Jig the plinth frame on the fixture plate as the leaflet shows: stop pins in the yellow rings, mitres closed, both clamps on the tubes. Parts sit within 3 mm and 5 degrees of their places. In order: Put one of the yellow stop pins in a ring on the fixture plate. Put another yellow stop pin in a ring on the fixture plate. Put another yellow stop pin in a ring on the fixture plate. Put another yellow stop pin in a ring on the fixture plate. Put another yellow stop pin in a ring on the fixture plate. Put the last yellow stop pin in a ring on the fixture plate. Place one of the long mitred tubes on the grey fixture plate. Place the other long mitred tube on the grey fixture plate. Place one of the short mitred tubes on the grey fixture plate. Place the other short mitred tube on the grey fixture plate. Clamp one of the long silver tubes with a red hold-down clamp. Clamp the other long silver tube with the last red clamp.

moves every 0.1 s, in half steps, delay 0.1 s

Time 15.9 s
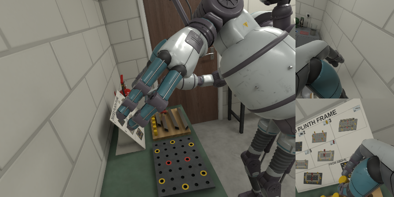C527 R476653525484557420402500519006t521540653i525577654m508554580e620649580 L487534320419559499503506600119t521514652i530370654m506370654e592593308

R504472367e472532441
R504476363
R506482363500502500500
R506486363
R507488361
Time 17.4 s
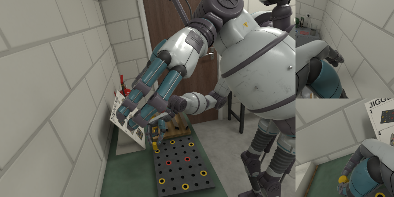C527 R480648416482557420403500522007t522540653i525577655m508556579e594663525 L487534320419559499503506600119t521514652i530370654m506370654e592593308

R507534390e466486444
R506538410e494502432
R503536440e506506448
R503534466e509506469
R500528490
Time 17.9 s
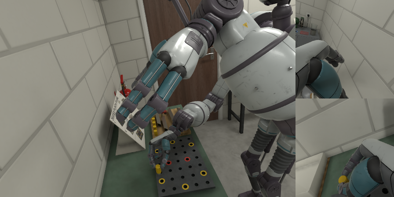C527 R481656388481557420403500523007t522540653i525577655m508556579e586660512 L487534319419559499503506600119t521514652i530370654m506370654e592593308

R500516500
R500506502
hold
hold
hold
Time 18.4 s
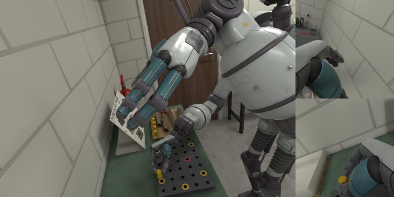C527 R481661387481557420403500523007t522540653i525577655m508556579e588661510 L487534320419559499503506600119t521514652i530370654m506370654e592593308

R500500502
R500504502
R500506502502500498500
R502508500
R502508500500500498500
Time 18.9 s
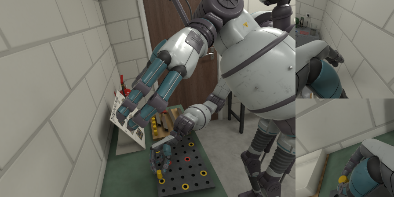C527 R481662387481558421403501523007t522540653i525577655m508556579e588661510 L487534320419559499503506600119t521514652i530370654m506370654e592593308

R502510500501500496500
R502508502t505523493
R502508502500500498500
R502510502500500498500
R500508500500500498500
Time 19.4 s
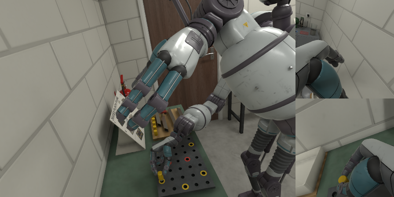C527 R482664387483559421403503523007t523540653i525577654m508556579e588661510 L487534320419559499503506600119t521514652i530370654m506370654e592593308

R500510500
R500510500
R500512500
R500510500
R502510500
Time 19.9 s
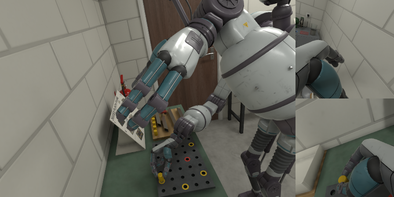C527 R482667387483559421403504523007t523540653i525577654m508556579e589661510 L487534320419559499503506600119t521514652i530370654m506370654e592593308

R502510500
R500510500
hold
hold
hold
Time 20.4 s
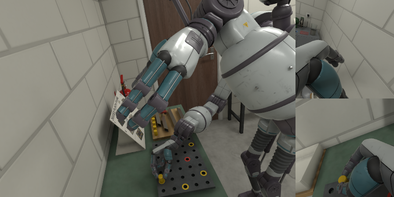C527 R482669387483559421403504523007t523540653i525577654m508556579e590662510 L487534320419559499503506600119t521514652i530370654m506370654e592593308

Rt502512497i501489497
Rt499500500i500499500
Rt500499500i500501500
hold
Rt501500500i500501500
Rt501500500i500501500
Rt500496500i499505500m500500501
Rt500493499i499506500m500499506
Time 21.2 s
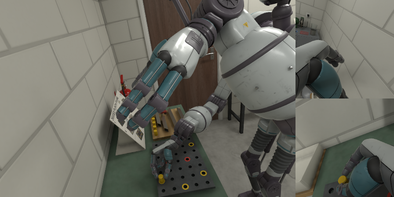C527 R482669387483559421403504523011t523537654i524580655m508556579e590662510 L487534320419559499503506600119t521514652i530370654m506370654e592593308

Rt499494499i499504500m500498509
Rt499498500i499501500m500498509
Rm500500507
R500498500t499501500m500500503
R500496502m500500503e495498505
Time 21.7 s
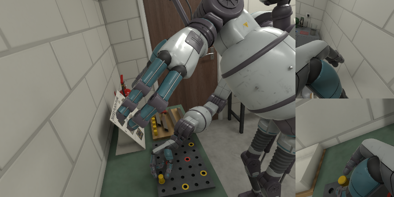C527 R482669387483559421403504523018t522531653i523585655m508554589e590662510 L487534320419559499503506600119t521514652i530370654m506370654e592593308

R501492504m500500502e495496507
R501482508m500501502e495496509
R502468514e494496511
R503462531502504500500e497498520
R504458553504510499500e502500529
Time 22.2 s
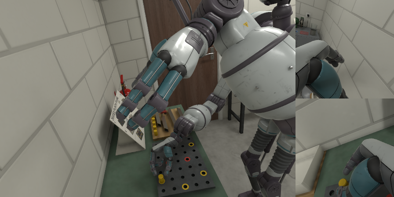C527 R482665389483559421403504523017t522532653i523585655m509554592e589661512 L487534320419559499503506600119t521514652i530370654m506370654e592593308

R502464579509516497500e491492557
R503472604510520498500e489488575
R502478622513526496500e515500561
R500484632515530494500
R502488634515530492500
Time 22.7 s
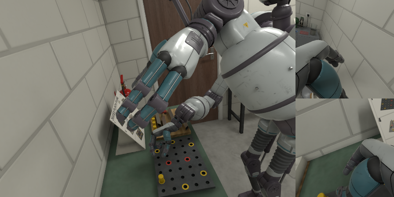C527 R482657412472565429408503539018t522532653i523585655m509554593e589660526 L487534320419559499503506600119t521514652i530370654m506370654e592593308

R502492636515532492500e519502547
R500494635516534490500e513498546
R498496637516534490500e510494542
R498498637516532488500e510492540
R500500635516534488500e506492537
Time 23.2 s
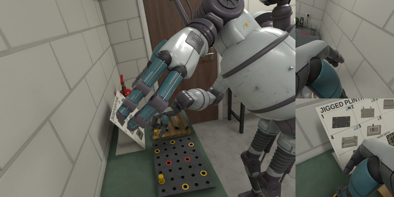C527 R482654449459575448424502565018t522532653i523585655m509554593e596661538 L487534320419559499503506600119t521514652i530370654m506370654e592593308

R498500635516534488500e503490537
R498502635514534486500e501488536
R496504637512534486500e500486538
R496508637510532485500e502484539
R498512635510530485500e506484541
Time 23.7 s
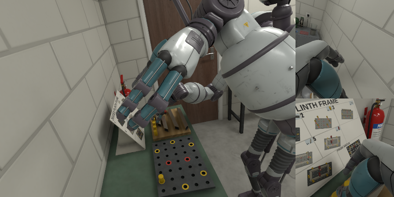C527 R481654486455584470447501585018t521532653i523585655m509554593e598658549 L487534319419559499503506600119t521514652i530370654m506370654e592593308

R498514633508526487500e510484544
R497518615508522489500e512486540
R496522590505516493500e511490532
R497520558505512495500
R501520531
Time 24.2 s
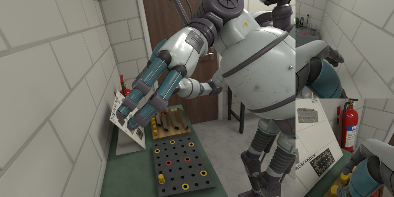C527 R481658519459590484466501594018t522532653i523585655m509554593e601655560 L487533320419559499503506600119t521514652i530370654m506370654e592593308

R499510510
R500506502
hold
R500500500
hold
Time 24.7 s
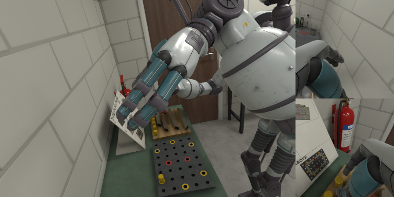C527 R481662523460591487468500595018t521532653i523585655m509554593e602655561 L487534320419559499503506600119t521514652i530370654m506370654e592593308

R495504503
R491510509
R486516512
R484516512
R487518508
R491520503
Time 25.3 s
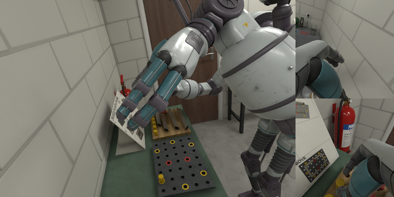C527 R478664525460591487468500595018t522532653i523585655m509554593e602655561 L487534320419559499503506600119t521514652i530370654m506370654e592593308

R496522499
R496522499
R494520497
R496518497e502500500
R498512500e501498504
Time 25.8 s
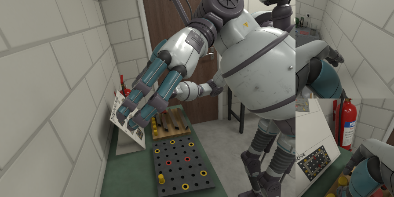C527 R476670525460591487468500595018t522532653i523585655m509554593e603656560 L487534320419559499503506600119t521514652i530370654m506370654e592593308

hold
hold
hold
Rt500501500i500498500
Rt500504500i500495500
hold
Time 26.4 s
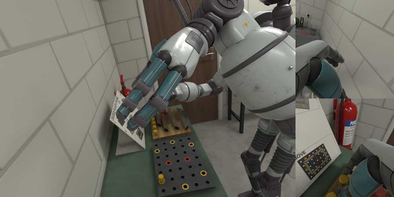C527 R476671525460591487468500595017t522532653i523584655m509554593e603656560 L487534320419559499503506600119t521514652i530370654m506370654e592593308

Rt500504500i501495500
Rt500503500i501495500
Rt500503500i500499500
Rt499500500
Rt500507498i501491497m500500499
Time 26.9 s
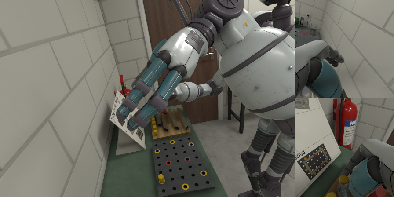C527 R476671525460591487468500595010t522537653i523579655m509555593e603656560 L487534320419559499503506600119t521514652i530370654m506370654e592593308

Rt501515496i503482495m500499496
Rt502522493i504476492
Rm500500496
R500496500t503523493m500500496
R500490500m500500496
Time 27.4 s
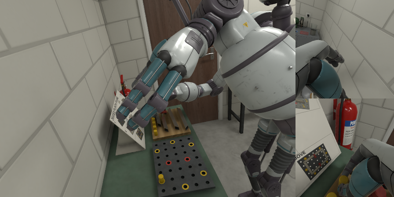C527 R476671525460591487468500595007t521538653i524576654m509554588e603656560 L487534320419559499503506600119t521514652i530370654m506370654e592593308

R500478500m500500496
R500466498t503522493m500500496
R503452494
R509442483498496500500m500500496e481490503
R518442462498492500500e484492502
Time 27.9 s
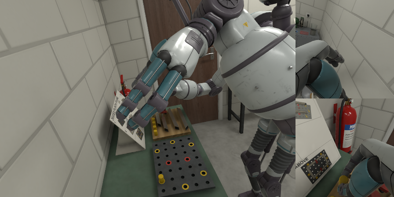C527 R477663524460591487468500595007t521538653i524576655m509554582e601655560 L487534320419559499503506600119t521514652i530370654m506370654e592593308

R528448437500486500500e485498492
R538456409500480500500m500502498e489504480
R547466390500474500500e490508472
R549472378500472500500e489510468
R547478374500470498500e484510461
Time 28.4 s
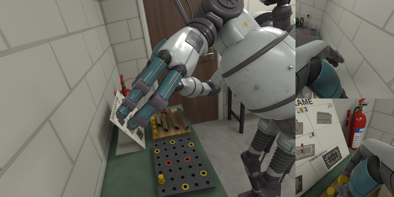C527 R486651502462590480452500588008t521538653i524576655m509556578e597655557 L487534320419559499503506600119t521514652i530370654m506370654e592593308

R542480371500470500500e481510455
R538484370498470500500e479508450
R536490368498468498500e477508448
R534490368498466500500e476506444
R530494367500466500500e476506442
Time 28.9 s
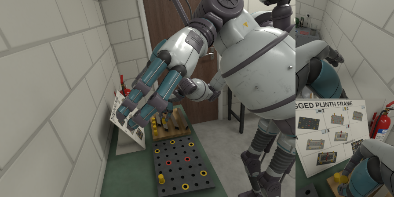C527 R497647467470591471430499571008t521538653i524576655m509556578e592657545 L487534320419559499503506600119t521514652i530370654m506370654e592593308

R528498367500468500500e475504440
R522500366498468500500e475500438
R521506364498466500500e477500436
R516506365498466500500e476498434
R516508365498466500500e476494434
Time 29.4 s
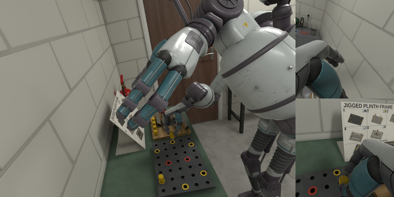C527 R504647431480591464412499547008t521538653i524576655m509556578e585657528 L487534320419559499503506600119t521514652i530370654m506370654e592593308

R512512364498468500500e478492432
R508514364498470502500e478490428
R504520365498474502500e481490426
R500526368498476500500e483488425
R495530384498480500500e488488433
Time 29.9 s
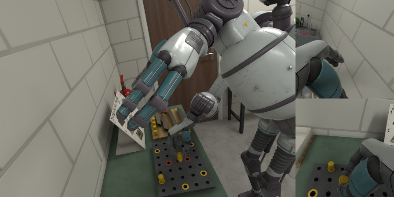C527 R507652394490591460402499522008t521538653i524576655m509556578e578655508 L487534320419559499502506600119t521514652i530370654m506370654e592593308

R496536406498484502500e494490448
R497538437498490502500
R497532465496494499500t504522493
R498524486
R498518498
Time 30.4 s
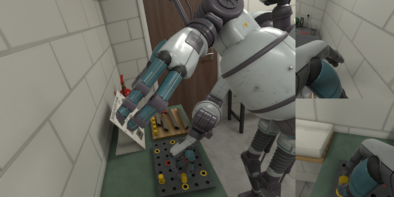C527 R507660375495591458401500511008t521538653i524576655m509556578e577653495 L487534319419559499503506600119t521514652i530370654m506370654e592593308

R500510502500500502500
hold
hold
hold
R500504500
R500508500500500498500
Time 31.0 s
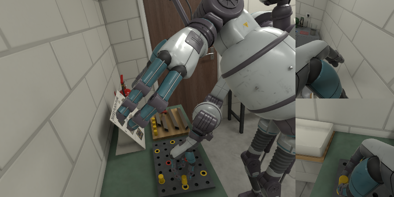C527 R507662375495591458401499511008t521538653i524576655m509556578e578653495 L487534320419559499503506600119t521514652i530370654m506370654e592593308

R500510500501500496500
R498508500
R500510500
R500512500
R500512500
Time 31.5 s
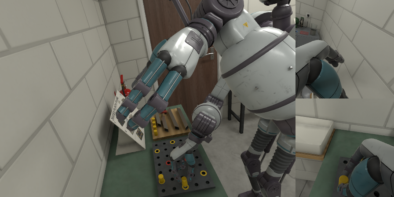C527 R507665375496591458401501511008t521538653i524576655m509556578e579654495 L487534320419559499503506600119t521514652i530370654m506370654e592593308

R500510500
R500510500
R500510500
R500510500
R500510500
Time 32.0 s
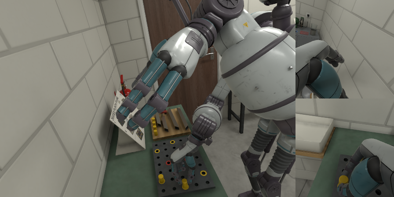C527 R507668375496591458401501511008t522538653i524576655m509556578e580655495 L487534320419559499503506600119t521514652i530370654m506370654e592593308

Re495498503
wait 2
R500500500t503517495i503484495
Rt501506499i501494499
Rt500499500i499500500
Ri499500500
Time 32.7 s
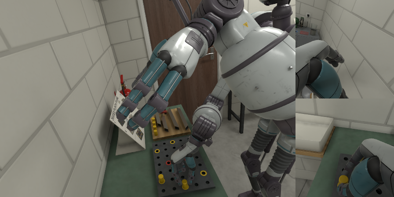C527 R507669375496591458401501511009t522537653i524577655m509556578e579655496 L487534320419559499503506600119t521514652i530370654m506370654e592593308

Rt500499500i500500499
R500500500i500501500
Rt500497500i500503500
Rt500495500i499506500m500498503
Rm500500505
Rt500498500m500501508
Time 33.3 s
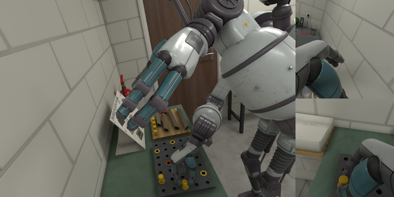C527 R507669375496591458401501511015t521533653i523581655m509556579e579655496 L487534320419559499503506600119t521514652i530370654m506370654e592593308

Rm500499505
Rm500497506
R500498500m500498505
R500494502m500500506
R500488502m500500503
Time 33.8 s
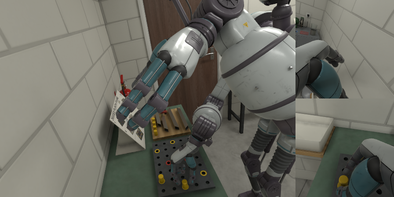C527 R507669375496591458401501511017t521531653i523585655m509553589e579655496 L487534320419559499503506600119t521514652i530370654m506370654e592593308

R499476506m500501502
R499466510500502498500
R496460528500506498500
R495462548500510500500e496498526
R488470577498518500500e501506545
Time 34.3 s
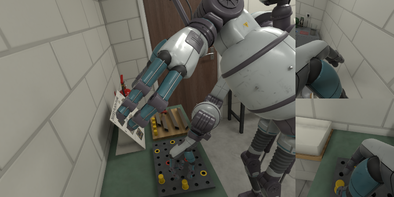C527 R506662378496591458401501513018t521531653i523585655m509554592e578654497 L487534319419559499503506600119t521514652i530370654m506370654e592593308

R485476599498524500500e510512554
R480488616498528500500e519516562
R477488626500530502500e520514566
R478494630500532500500e524514566
R478498630500534500500e525512562
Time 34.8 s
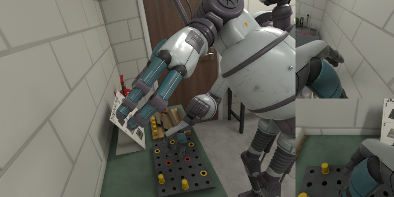C527 R502656405486590458406501534018t521531653i523585655m509554593e581657512 L487534320419559499503506600119t521514652i530370654m506370654e592593308

R477498628500536502500e525508560
R477498628500536502500e526508558
R479502628500534500500e526506556
R478504630500536500500e526506555
R476504630500536502500e524502552
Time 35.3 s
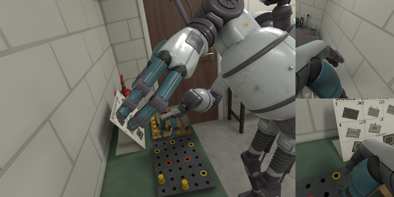C527 R495655439473589463421501561018t521531653i523585655m509554593e589660528 L487534320419559499503505600119t521514652i530370654m506370654e592593308

R476506630500536502500e525502550
R477506628502536502500e523500546
R477506628502536502500e522498544
R477508628502534502500e521496546
R477512628500530502500e523496546
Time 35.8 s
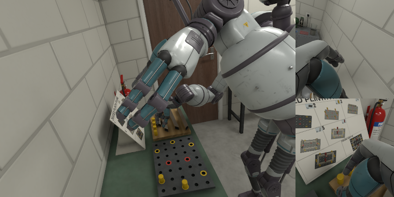C527 R489656474460588473445501583018t521531653i523585655m509554593e596660542 L487534320419559499503506600119t521514652i530370654m506370654e592593308

R478514622502526502500e523494546
R481518612502524500500e522494542
R484520591502520500500e519494533
R488524565502514500500e517498523
R493520535
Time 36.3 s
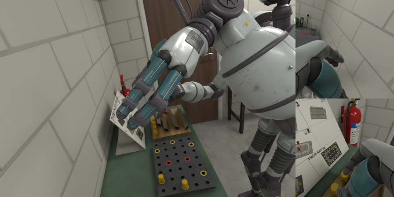C527 R483660505454587482465501594018t521531653i523585655m509554593e601658553 L487534320419559499503506600119t521514652i530370654m506370654e592593308

R498514516
R499506504500502502500
hold
hold
hold
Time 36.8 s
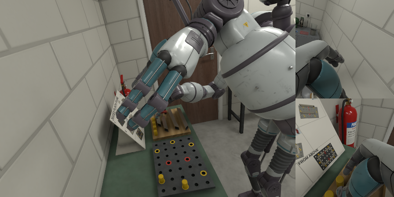C527 R482663510453587484468501595018t521531653i523585655m509554593e604659555 L487534320419559499503506600119t521514652i530370654m506370654e592593308

R493504505
R486510510
R484512514
R484514512
R489516506
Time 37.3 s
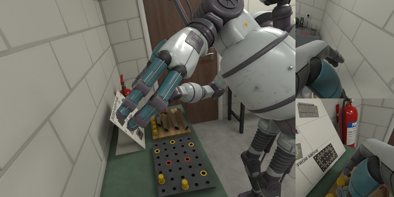C527 R480665512453587484469500595018t521531653i523585655m509554593e603658555 L487534320419559499503506600119t521514652i530370654m506370654e592593308

R492520501
R494522499502500500500
R496522497
R496518497e502500502
R496516499
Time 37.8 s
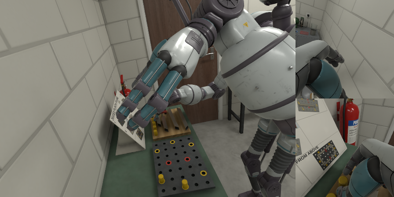C527 R478670512453587485468500595018t521531653i523585655m509554593e604659554 L487534320419559499503506600119t521514652i530370654m506370654e592593308

hold
hold
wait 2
Rt500502500i500498500 L500500500
Rt500505500i501495500
hold
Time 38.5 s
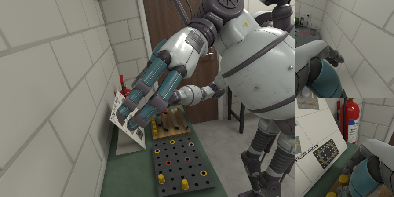C527 R477672513453587485468500595017t521532653i523584655m509554593e604659554 L487534320419559499503506600119t521514652i530370654m506370654e592593308

Rt500504500i501495500
Rt500504500i500498500
Rt500504500i499500500
Rt500499500i500499500
Rt500507498i501490498m500500499
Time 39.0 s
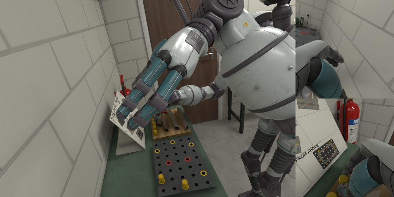C527 R477672513453587485468500595009t522538653i523580655m509554593e604659554 L487534320419559499503506600119t521514652i530370654m506370654e592593308

Rt501515495i503481494m500499496
Rt502523493i504477492
Rm500500496
R500496498m500500496
R500490500m500500496
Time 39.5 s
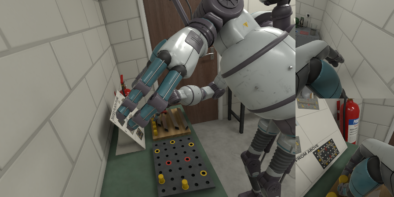C527 R477672513453587485469500595006t521539653i524577655m509554588e604659554 L487534320419559499503506600119t521514652i530370654m506370654e592593308

R500480500i503478492m500500496
R500468500
R503454494500498500500t504522493m500500496
R506442485500496500500e479490503
R516440464500490500500m500500497e480490501
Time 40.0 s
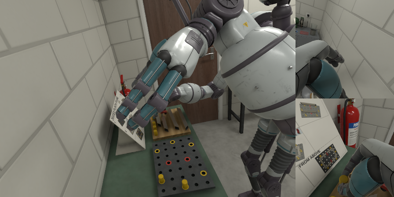C527 R478663512453587484468500595006t521539653i524577654m509554582e602658554 L487534320419559499503506600119t521514652i530370654m506370654e592593308

R525446443500484500500m500501498e484494496
R537454417500476500500e490500488
R546462398500470500500e491504480
R550470384498466498500e491508476
R552476380498466498500e490508472
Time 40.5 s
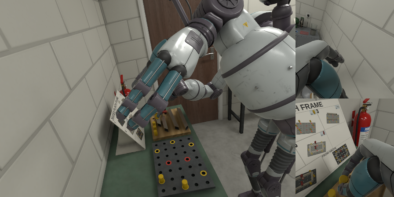C527 R487651491457587475450499586007t521539653i524577654m509555579e598657552 L487534320419559499503506600119t521514652i530370654m506370654e592593308

R552482380500464500500e492508471
R553488379500462500500e493508469
R553490379498462500500e491508466
R551492378498462500500e489506464
R553498377498462500500e490506460
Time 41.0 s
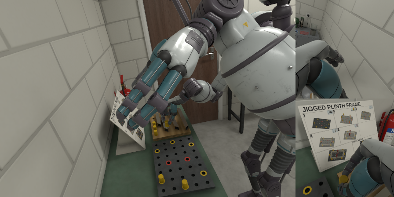C527 R501647458467587463424499565007t521539653i524577654m509555579e595659544 L487534320419559499503506600119t521514652i530370654m506370654e592593308

R553502377498462500500e490506460
R553508377498462500500e490506458
R551510378498462500500e488506456
R551512376498462500500e489506452
R551516376498464498500e492504448
